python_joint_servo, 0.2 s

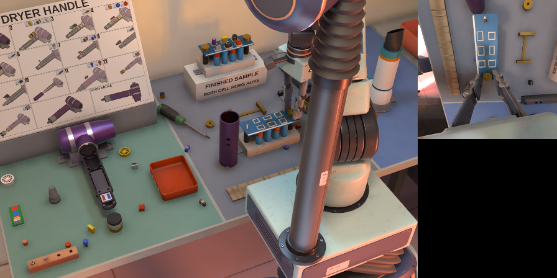R joints 15 26 -4 125 4 30 -125, 397 -122 101, -1 0 -100, 97 23 -1, 30. Torso joints 346. Base. Camera -633 562 1125, 67 -29 -68, -39 -92 0
arm.servo_j([0.254, 0.451, -0.078, 2.180, 0.071, 0.520, -2.185])
arm.gripper.move(0.030)
torso.move(0.346)
base.move(0.000, 0.000, 0.000)

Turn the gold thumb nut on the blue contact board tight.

arm.servo_j([0.254, 0.451, -0.078, 2.180, 0.071, 0.520, -2.187])
arm.gripper.move(0.000)
